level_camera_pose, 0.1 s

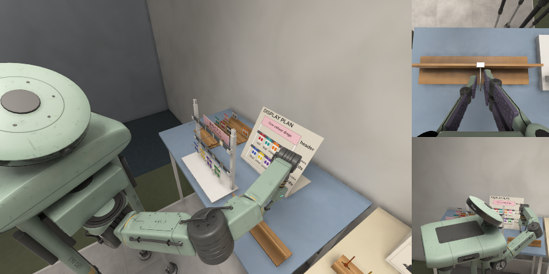R 169 685 413, -33 93 -19, -50 0 87, 14. Base. Camera 747, -4 60 80, 100 7 0
R542671353467593481450500587014 B500500500

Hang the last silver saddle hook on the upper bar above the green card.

R542675353
